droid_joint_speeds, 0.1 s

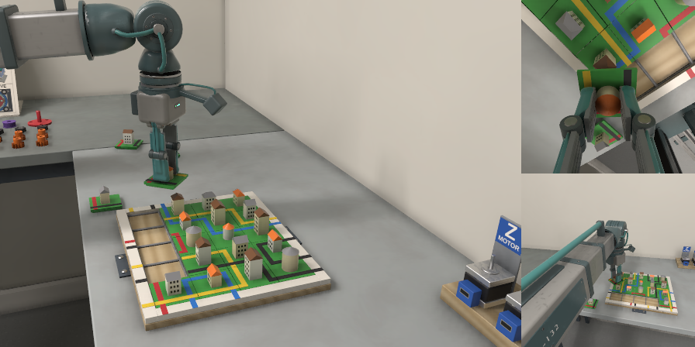R joints 8 94 74 74 1 -94 29, 652 -86 99, 0 1 -100, -61 -79 -1, 22. Torso joints 594. Base. Camera 522 -851 404, 34 86 -38, 93 -35 2

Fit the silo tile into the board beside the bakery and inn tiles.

[0.39, 0.00, 0.004, 0.004, 0.01, 0.00, -1.23, 1.00, 0.000, 0.000, 0.000, 0.00]
